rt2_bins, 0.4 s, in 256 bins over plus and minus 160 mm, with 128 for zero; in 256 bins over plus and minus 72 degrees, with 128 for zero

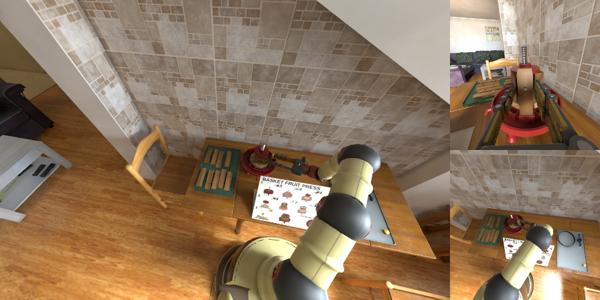R 660 -75 901, 40 90 -14, 91 -41 0, 45. Base. Camera 54 194 1749, 61 6 -79, 9 -100 0

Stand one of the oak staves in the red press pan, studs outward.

0 127 126 141 97 141 126 168 128 128 128
